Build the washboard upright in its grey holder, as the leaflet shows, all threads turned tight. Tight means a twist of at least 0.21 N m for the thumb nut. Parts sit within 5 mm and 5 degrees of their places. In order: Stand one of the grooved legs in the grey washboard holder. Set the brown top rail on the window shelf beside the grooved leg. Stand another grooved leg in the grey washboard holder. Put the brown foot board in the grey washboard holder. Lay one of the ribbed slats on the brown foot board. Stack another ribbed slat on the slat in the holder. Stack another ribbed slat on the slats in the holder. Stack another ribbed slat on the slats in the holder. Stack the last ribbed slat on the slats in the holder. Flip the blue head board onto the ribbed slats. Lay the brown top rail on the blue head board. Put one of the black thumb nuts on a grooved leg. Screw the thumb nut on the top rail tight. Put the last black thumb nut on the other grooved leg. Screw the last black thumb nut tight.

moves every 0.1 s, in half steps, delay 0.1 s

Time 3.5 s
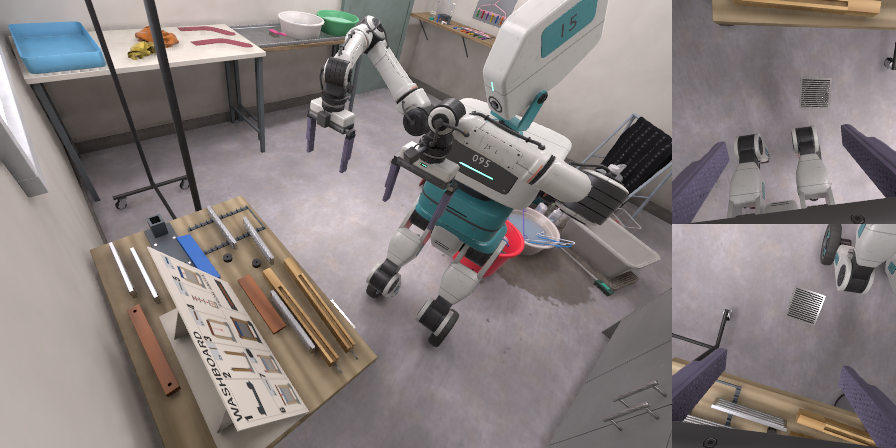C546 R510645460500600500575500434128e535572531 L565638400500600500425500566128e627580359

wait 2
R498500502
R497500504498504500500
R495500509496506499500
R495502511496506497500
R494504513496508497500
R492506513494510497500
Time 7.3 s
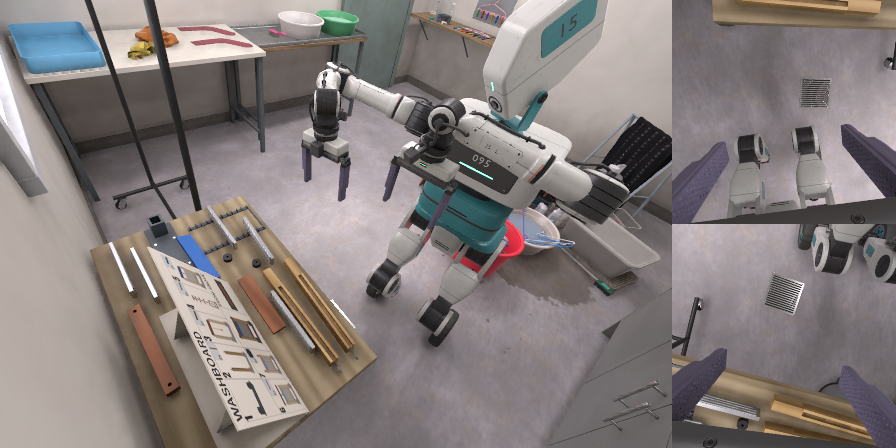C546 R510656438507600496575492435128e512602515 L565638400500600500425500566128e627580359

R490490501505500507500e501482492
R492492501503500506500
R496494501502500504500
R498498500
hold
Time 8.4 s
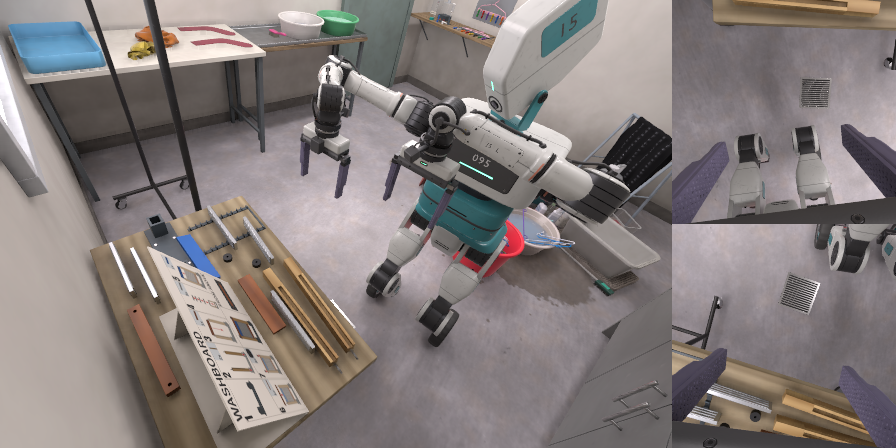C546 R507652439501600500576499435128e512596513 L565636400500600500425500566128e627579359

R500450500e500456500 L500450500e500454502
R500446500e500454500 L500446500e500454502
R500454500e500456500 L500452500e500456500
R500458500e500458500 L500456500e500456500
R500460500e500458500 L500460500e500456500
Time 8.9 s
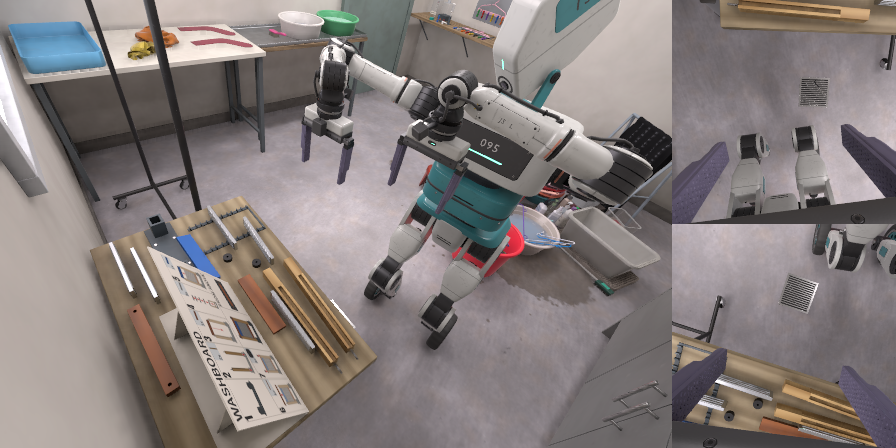C546 R508638439501600500576499435128e512583513 L565623400500600500425500566128e627567359

R500456500e500456500 L500458500e500456500
R500456500e500456500 L500456500e500458500
R500458500e500458502 L500458500e500458500
R500462500e500460502 L500460500e500460500
R500462500e500460500 L500460500e500460500
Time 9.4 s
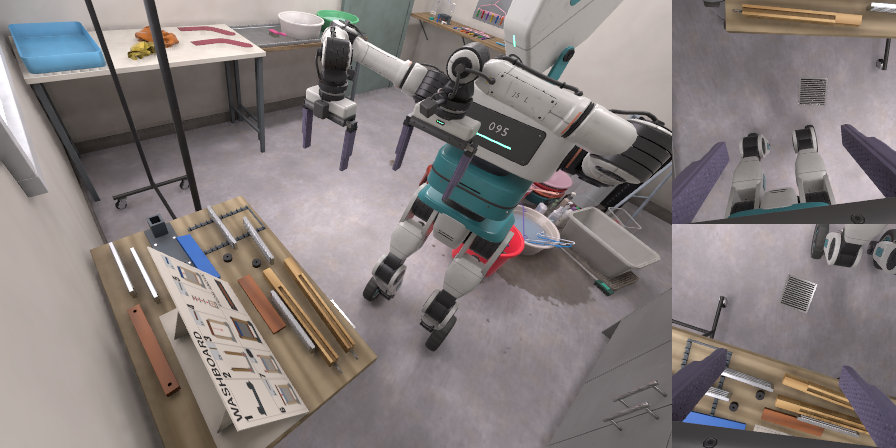C546 R508627438501600500576500435128e512571513 L565611400500600500425500566128e627555359

R500466500e500462502 L500466500e500462498
R500476500e500468502 L500478500e499470496
Le500486498
hold
L500500500
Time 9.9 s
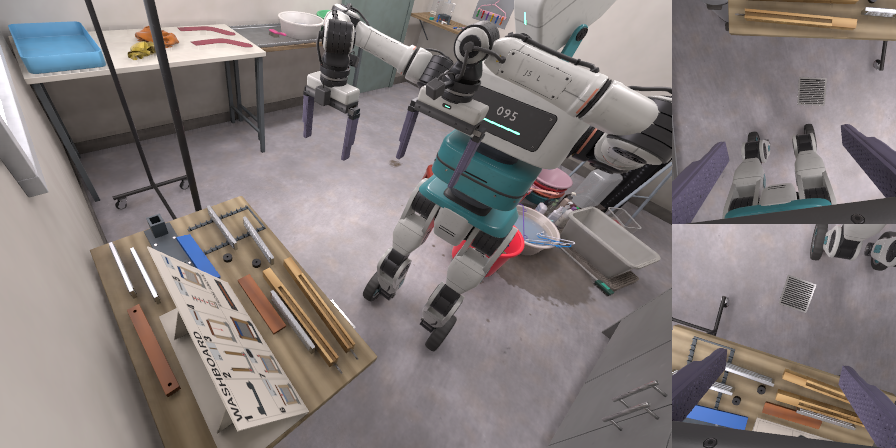C546 R508619439501600500576500435128e512563513 L565604400500600500425500566128e627546359

hold
hold
B501500499
B505500491
B513500478
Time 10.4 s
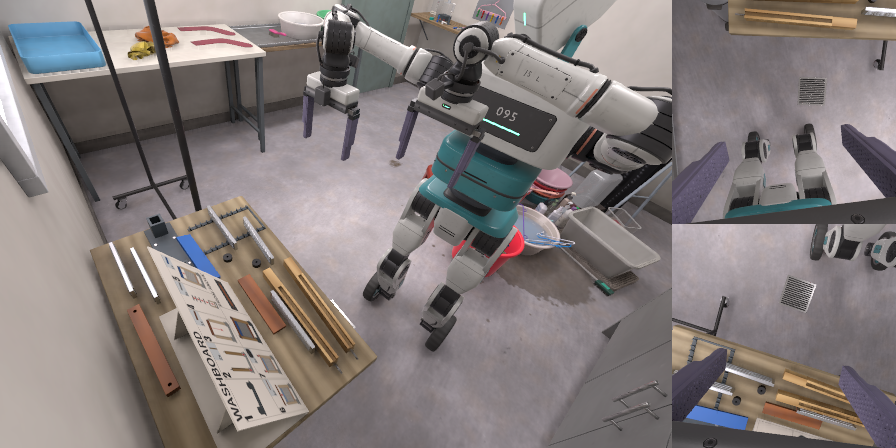C546 R507619439501600500575500434128e512563513 L564604400500600500425500566128e626547359

B522499463
R496502501 B530499450
R496502502 L496500501 B536498440
L498500502 B541498433
B543497429
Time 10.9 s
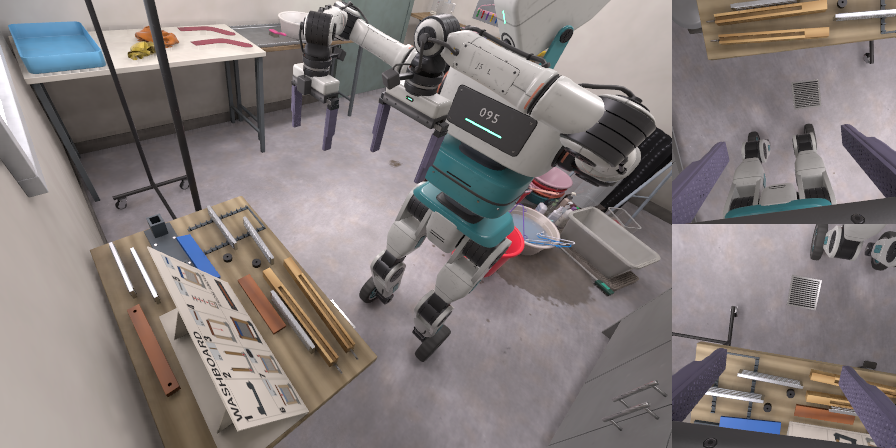C546 R495619452500600500563500422128e513563522 L545604404500600500437500578128e603547353

R500500500 B543497429
B541497431
B537498437
B532498446
B526499457
